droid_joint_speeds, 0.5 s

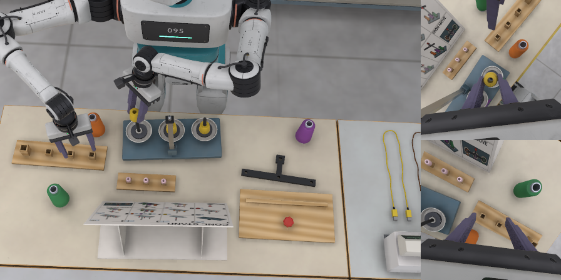R joints 106 65 -112 113 -89 76 -152, 432 -303 128, 8 3 -100, 33 -94 0, 80. L joints 106 -3 -97 110 -93 72 -109, 312 -125 173, 20 -19 -96, -69 -72 -1, 37. Torso joints 355. Base. Camera 1084 93 1677, -42 2 -91, -4 100 4

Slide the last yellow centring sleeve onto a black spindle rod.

[0.00, 0.00, 0.00, 0.00, 0.00, 0.00, 0.00, 0.37, -0.02, -0.01, -0.05, 0.01, -0.04, -0.04, 0.01, 0.76, 0.000, 0.000, 0.000, 0.000]
